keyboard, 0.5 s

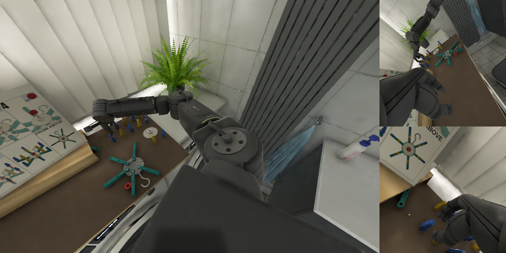R -403 482 423, 0 100 -1, -75 1 66, 25, tips 13 20 104, 20 58 105, 6 58 106, -8 33 55, -18 33 50. L -517 380 -58, 0 100 0, -46 1 -89, 14, tips 12 -21 104, 12 -58 105, 6 -36 62, -8 -34 55, -18 -33 50. Base. Head -63 47. Camera 583, 0 73 69, 100 0 0

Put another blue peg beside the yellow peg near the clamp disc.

R> a2 f1 L> x1
